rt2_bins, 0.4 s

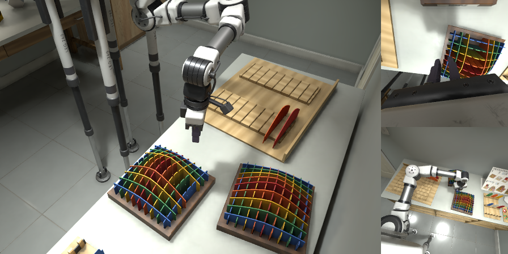R 661 -346 1000, 1 0 -100, 37 -93 0, 19. Base. Camera 965 -888 1631, -37 62 -69, 85 52 1

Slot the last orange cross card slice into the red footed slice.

0 162 199 122 128 128 186 212 128 128 128
